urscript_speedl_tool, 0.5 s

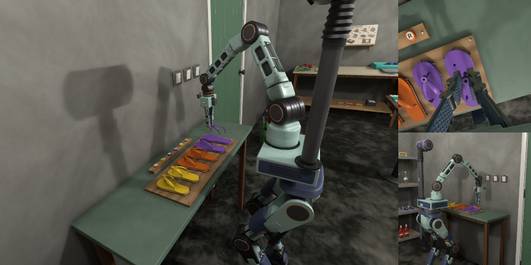R 38 509 1161, 2 100 -1, 55 0 84, 14. Base. Camera 612, -2 44 90, 100 6 0

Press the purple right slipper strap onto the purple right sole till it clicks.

speedl(in_tool([0.027, -0.052, 0.048, -0.01, 0.00, -0.35]), a=5)
rq_move(255)
set_base([0.000, 0.000, 0.000])
